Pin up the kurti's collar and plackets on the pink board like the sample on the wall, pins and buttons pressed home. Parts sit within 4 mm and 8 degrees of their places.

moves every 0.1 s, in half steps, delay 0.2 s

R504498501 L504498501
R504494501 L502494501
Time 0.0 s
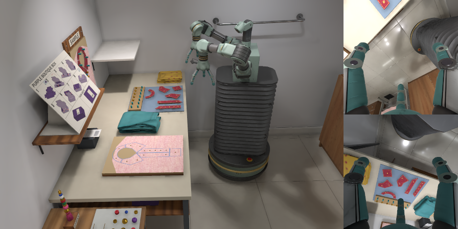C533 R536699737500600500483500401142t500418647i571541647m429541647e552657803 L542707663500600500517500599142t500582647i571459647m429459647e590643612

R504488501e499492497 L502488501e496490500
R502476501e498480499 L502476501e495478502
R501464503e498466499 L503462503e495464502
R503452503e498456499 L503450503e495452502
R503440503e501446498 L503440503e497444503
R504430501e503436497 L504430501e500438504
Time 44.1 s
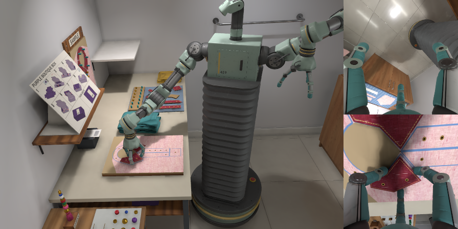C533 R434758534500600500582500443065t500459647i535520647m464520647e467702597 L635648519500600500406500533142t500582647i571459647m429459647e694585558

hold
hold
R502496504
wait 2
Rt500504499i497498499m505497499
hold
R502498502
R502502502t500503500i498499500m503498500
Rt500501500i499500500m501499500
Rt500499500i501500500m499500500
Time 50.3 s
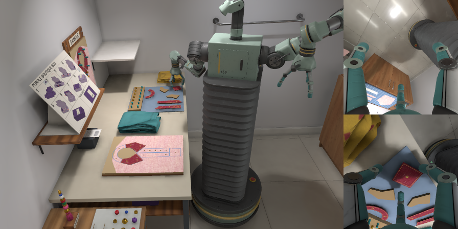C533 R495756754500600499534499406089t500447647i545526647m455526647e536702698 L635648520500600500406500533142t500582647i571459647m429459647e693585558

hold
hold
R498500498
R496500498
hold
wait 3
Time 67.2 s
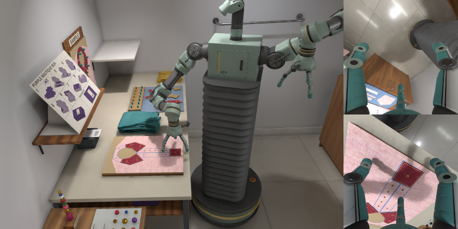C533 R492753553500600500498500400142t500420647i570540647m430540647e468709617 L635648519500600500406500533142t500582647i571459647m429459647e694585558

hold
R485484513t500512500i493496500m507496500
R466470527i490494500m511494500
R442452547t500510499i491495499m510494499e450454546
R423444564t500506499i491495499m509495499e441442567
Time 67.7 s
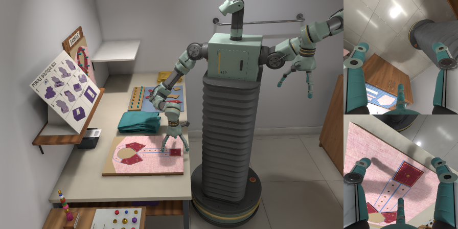C533 R490752554500600500498500400131t500428647i564537647m436537647e466708618 L635648519500600500406500533142t500582647i571459647m429459647e694585558

R402440584t500506500i490495500m510494500e437430593
R390440599t500505500i489494500m511493500e437420613
R385446616t500506500i489494500m511493500e446414633
R388454623t500507500i490494500m511494500e459408642
R402466626t500508500i490494500m511494499e475406642
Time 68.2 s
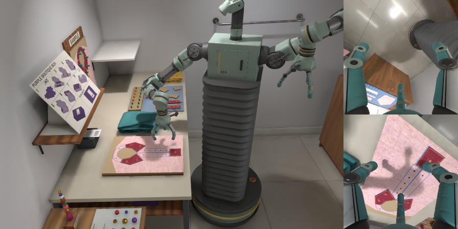C533 R472741570500600500498500400100t500438647i549528647m452527646e454694637 L635648519500600500406500533142t500582647i571459647m429459647e694585558

R415476621t500508500i490494496m511494495e495420633
R428486622t500509500i490494493m509495494e518444627
R436492628t500509500i495497496m505497495e544476627
R443496639t500510498i497498497e569500629
R450496654t500509494i500499500m499500500e593516631
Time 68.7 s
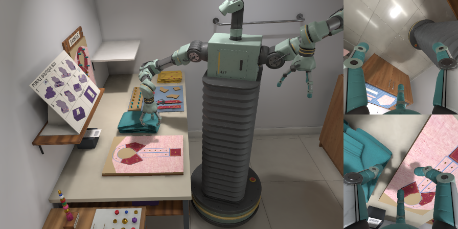C533 R455737594501600500498500400068t500451647i534520641m467519641e454681664 L635648519500600500406500533142t500582647i571459647m429459647e694585558

R459498668t500502500i495497498m504498499e611522630
R472498679502500502500t500503497i500500499m500500499e626524622
R487498682t500502500i499500500m501500500e636520614
R503498682502498502500t500504498i499499500m502499500e643516603
R520498679t500502498i501500500m499500500e652518588
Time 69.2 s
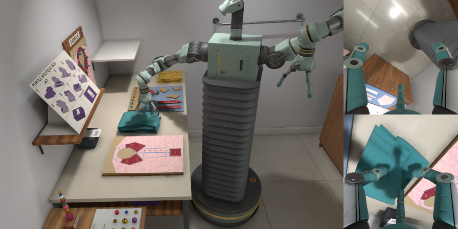C533 R447737625501600499498499400059t500460643i532518640m468518639e475685689 L635648520500600500406500533142t500582647i571459647m429459647e694585558

R542498673t500501497i501501500m498501500e660522573
R565498663e669520561
R596502643m499501500e678516548
R618514621e689520529
R628542592e690544495
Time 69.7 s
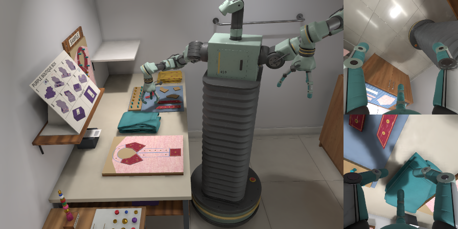C533 R455737658500600499499499400059t500462640i532519640m467519640e507689704 L635648519500600500406500533142t500582647i571459647m429459647e694585558

R620570567e683568459
R600590544e657584431
R575592528e624580420
R549582516e584566425
R529564510e551550440
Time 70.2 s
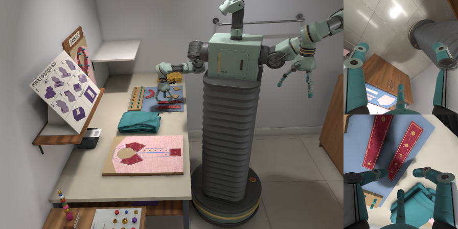C533 R477749672500600500499500400059t500462640i532519640m467519640e541701697 L635648520500600500406500533142t500582647i571459647m429459647e694585558

R514542505
hold
hold
hold
hold
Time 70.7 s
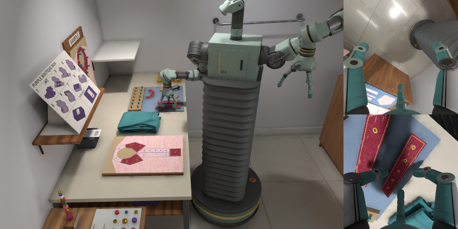C533 R481758673500600500499500400059t500462640i532519640m467519640e548707689 L635648519500600500406500533142t500582647i571459647m429459647e694585558

hold
hold
R498498500
R496500500
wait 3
Rt500501499i500500499m500500499
R500512500500498500500
R500524500
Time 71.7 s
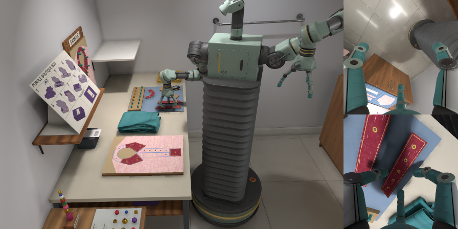C533 R480758673500600500499500400059t500462640i532519640m467519639e548708689 L635648519500600500406500533142t500582647i571459647m429459647e694585558

R500530500
R500524500t500502498i498499496m503498497
R500518502t500503499i498499499m503498499
R500512502t500503500i496497499m505497499
R500510502t500502498i497498496m503498496
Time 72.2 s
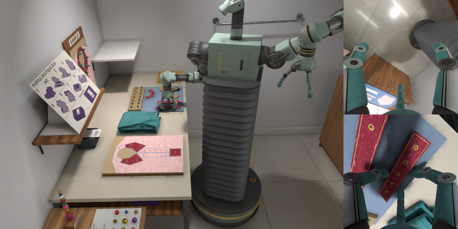C533 R480763673500600500500500400055t500465638i531518637m470518637e549710686 L635648519500600500406500533142t500582647i571459647m429459647e694585558

R500508502t500502495i497498495
R500506502t500502495i498499496m502499496
Rt500502497i497498499m503499499
Rt500503499
R498500500t500499502i499499499m501499499
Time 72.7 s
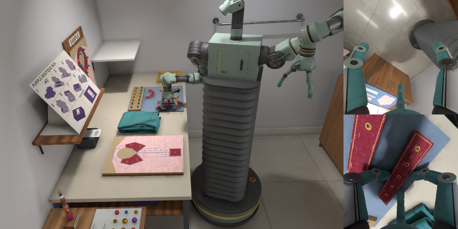C533 R480765673500600500500500400046t500468633i526515633m474515633e549711685 L635648519500600500406500533142t500582647i571459647m429459647e694585558

Rt500501502i497498498m503497498
R498498500t500502501i496498498m504497498
R500490502t500504498i495497498m505497498
R500484502e498496506
R500484502t500504497
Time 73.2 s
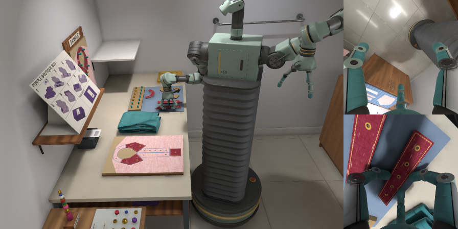C533 R480764673500600500500500400042t500468635i524514632m476514632e549711685 L635648519500600500406500533142t500582647i571459647m429459647e694585558

Rm503497499
hold
hold
hold
R498480500
R494460500
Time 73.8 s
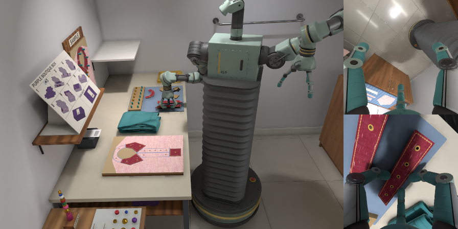C533 R480762673500600500500500400040t500468633i522514631m478514632e549710686 L635648519500600500406500533142t500582647i571459647m429459647e694585558

R484430497
R471412492e442436575
R444394482e401418588
R419390470e365408587
R392408451e329418566
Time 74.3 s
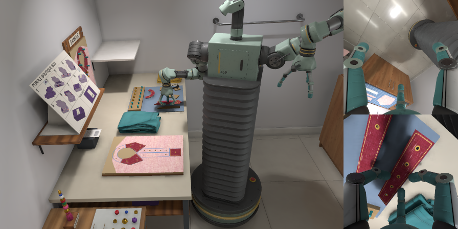C533 R478754673500600501500501400040t500468633i522514631m478514632e544704694 L635648519500600500406500533142t500582647i571459647m429459647e694585558

R376436430498502498500e312438531
R378464400e311464493
R390482376e319480466
R418492354e331488445
R445496340e340490433
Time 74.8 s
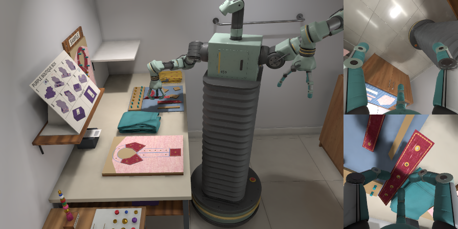C533 R456738660501600500499500400040t500468633i522514631m478514632e506689703 L635648520500600500406500533142t500582647i571459647m429459647e694585558

R470496332e349488422
R488496328e356486409
R504496327500502502500e363482399
R516496326e368478384
R524496327e375474372
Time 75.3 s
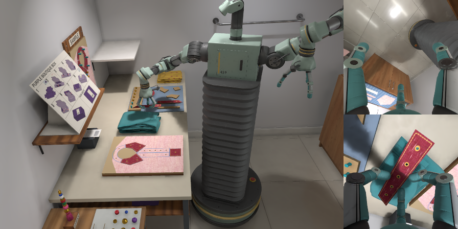C533 R447737631500600500499500400040t500468633i522514631m478514632e481687692 L635648519500600500406500533142t500582647i571459647m429459647e694585558

R531496331e387474363
R532498343e405478361
R530498355e431496363
R529504363e459522365
R529516361e485552359
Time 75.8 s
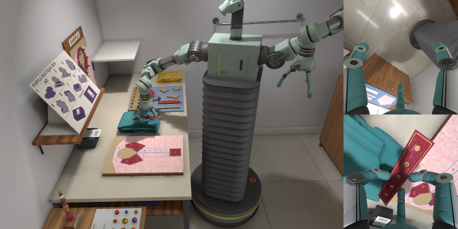C533 R451738594500600501498501400040t500468633i522514631m478514632e453682661 L635648519500600500406500533142t500582647i571459647m429459647e694585558

R530530355e508574351
R532550353498500498500e532590349
R533564357e551594355
R528576377498500500500e562588379
R522580406e565576406
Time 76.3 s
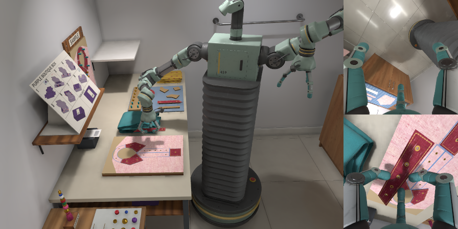C533 R457743566500600501497501400040t500468633i522514631m478514632e454695633 L635648519500600500406500533142t500582647i571459647m429459647e694585558

R515576443e558562443
R510564471e546546470
R505546492
R502530500
R500516502
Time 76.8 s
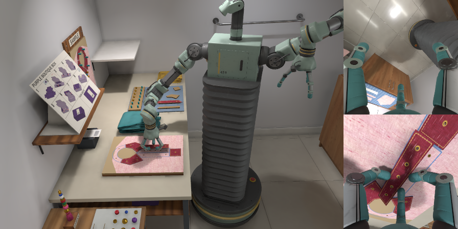C533 R460758551500600500498500400040t500468633i522514631m478514632e464707621 L635648519500600500406500533142t500582647i571459647m429459647e694585558

R500508502
hold
hold
hold
hold
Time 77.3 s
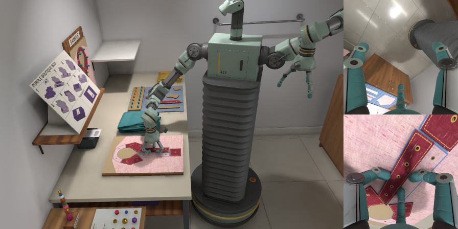C533 R460762551500600500498500400040t500468633i522514631m478514632e466708621 L635648519500600500406500533142t500582647i571459647m429459647e694585558

hold
hold
R502496502
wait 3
R500500502
R500502502
R502500502t500503499i500499500m500499500
R502496502t500500501i504502503m495502503
R502492502t500498502i508503504m492503504
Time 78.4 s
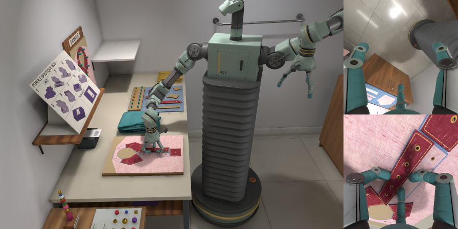C533 R460762551500600500498500400040t500468633i522514631m478514632e466708621 L635648519500600500406500533142t500582647i571459647m429459647e694585558

R500492502i508503504m491504504
R500492502m495502502
R500492502i502501501
R500486502
R500476502t500498502i503502503m497502503
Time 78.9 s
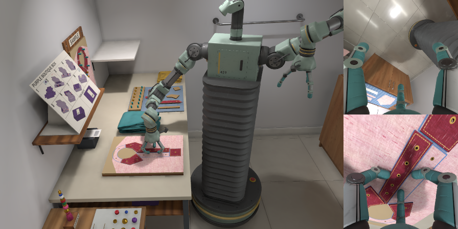C533 R461761551500600500498500400053t500466635i530517636m470517636e465708621 L635648519500600500406500533142t500582647i571459647m429459647e694585558

R498458506t500497503
R497442516i502501503m498501503
R493430539e460460531
R487422567e453446558
R480420600e445432591
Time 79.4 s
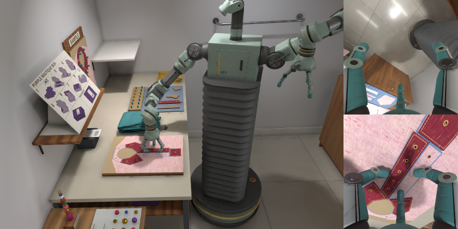C533 R460756551500600500498500400059t500463638i533519639m467519639e462705621 L635648519500600500406500533142t500582647i571459647m429459647e694585558

R476422622e445416617
R473434635e454412630
R473448639e465404635
R475464634e485414632
R474478630e508440628
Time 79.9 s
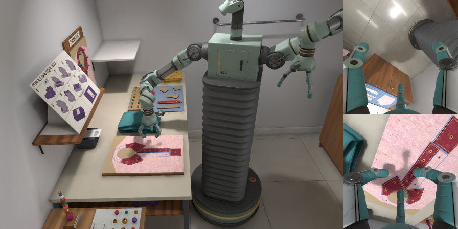C533 R456741569500600499497499400059t500463638i533519640m467519640e452691640 L635648519500600500406500533142t500582647i571459647m429459647e694585558

R476486628e534470624
R473494639e561498630
R472496653e583512634
R471496665e603520634
R474496671e615520627
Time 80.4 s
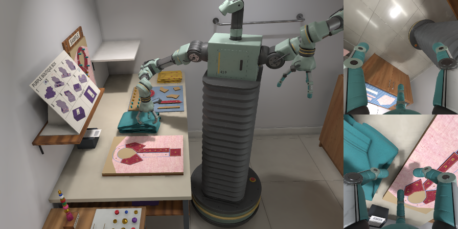C533 R451737598501600499498499400059t500463638i533519640m467519640e458682671 L635648519500600500406500533142t500582647i571459647m429459647e694585558

R482496672502500502500e624522614
R494498673502498502500
R508498672
R520498671e641510583
R534498668e651526562
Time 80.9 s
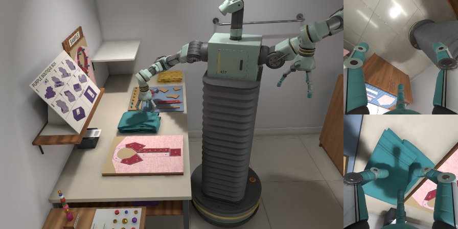C533 R447737631500600499499499400059t500463638i533519640m467519640e483686694 L635648520500600500406500533142t500582647i571459647m429459647e694585558

R547498665e656534544
R561500660e659532531
R573506653e658524523
R584520644e659530505
R593536631e657540483
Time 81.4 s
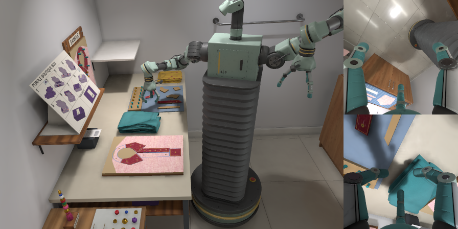C533 R454737663500600499499499400059t500463638i533519640m467519640e513691704 L635648519500600500406500533142t500582647i571459647m429459647e694585558

R599556612e651558458
R600570592e639566437
R590578571e616568424
R576576552502498500500
R553566534e562542443
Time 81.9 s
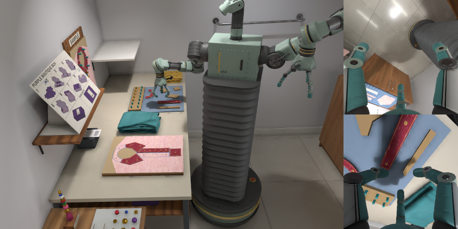C533 R472746687500600499499499400059t500463638i533519640m467519640e542702696 L635648520500600500406500533142t500582647i571459647m429459647e694585558

R534556521
R517536511
R506520505
R500506502500500500500
hold
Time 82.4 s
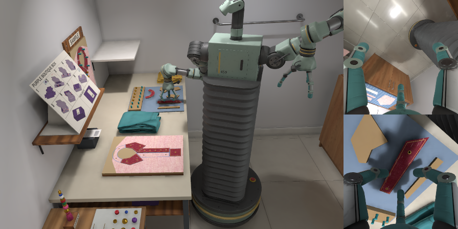C533 R481758693500600500500500400059t500463638i533519640m467519640e551708688 L635648519500600500406500533142t500582647i571459647m429459647e694585558

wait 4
R498500500
hold
hold
R498514500i499500499m501500499
R498526500
R498532500
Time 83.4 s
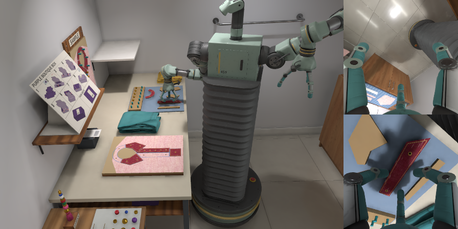C533 R481758693500600500499500400059t500463638i533519640m467519640e550708688 L635648519500600500406500533142t500582647i571459647m429459647e694585558

R500526500t500502498i498499496m502499496
R500518500t500502499i498499499m502499499
R500512500t500504499i496497499m504497499
R500510502t500502498i497498496m503498496
R500508502t500503495i497498495m503498495
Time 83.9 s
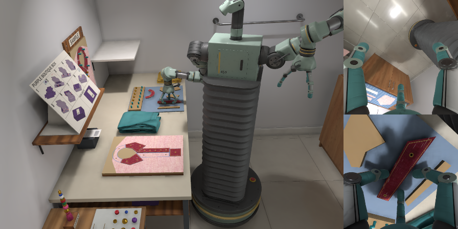C533 R481763692500600500499500400054t500465637i530518637m470518637e550711684 L635648519500600500406500533142t500582647i571459647m429459647e694585558

Rt500502496i498499497m502499497
Rt500502498i497498499m503498499
Rt500500502i498499499m502499499
Ri496498498m504497498
Rt500501502i496497498m505497498
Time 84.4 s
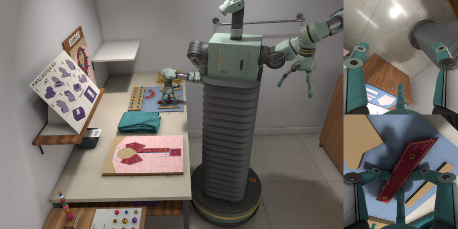C533 R481765692500600500499500400046t500468633i526515633m474515633e550712684 L635648519500600500406500533142t500582647i571459647m429459647e694585558

Rt500503499i495497498m505497498
R498492502t500504498e498500500
R500484502t500504497i496497499m504497499e498496506
R498484502t500504497
hold
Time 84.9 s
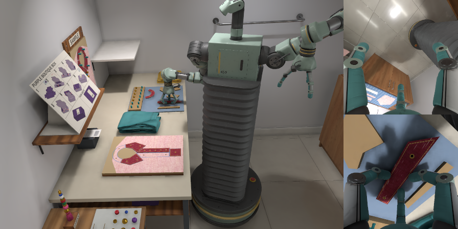C533 R481764692500600500500500400040t500468635i522514631m478514631e550712684 L635648519500600500406500533142t500582647i571459647m429459647e694585558

R500494502
hold
hold
hold
R498480500
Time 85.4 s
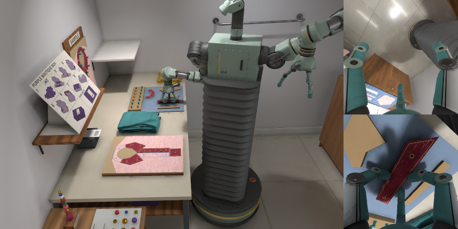C533 R481762693500600500499500400040t500468634i522513632m479513632e550711685 L635648519500600500406500533142t500582647i571459647m429459647e694585558

R492460497500498500500
R477434490500482500500e478460552
R460420477500464500500e457448566
R435408459500442500500e424440576
R415406439500428498500e390434577
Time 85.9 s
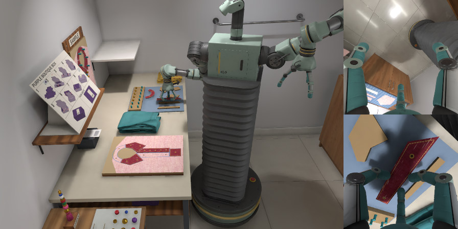C533 R480756692500600500504500400039t500468634i522513632m479513632e550708688 L635648519500600500406500533142t500582647i571459647m429459647e694585558

R401414412498418498500e361440565
R397428390498412498500e345450545
R401452370498408500500e339470515
R412470357500408500500e340488487
R425486344500408500500e345502464
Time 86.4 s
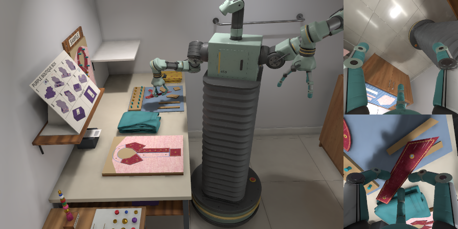C533 R460739674500600500557500418039t500468634i522513632m479513632e522695703 L635648520500600500406500533142t500582647i571459647m429459647e694585558

R439492336500410500500e351508446
R452496333498410500500e358510433
R466496330498410500500e365510421
R482496327498408500500e365496419
R496496326498408500500e368490410
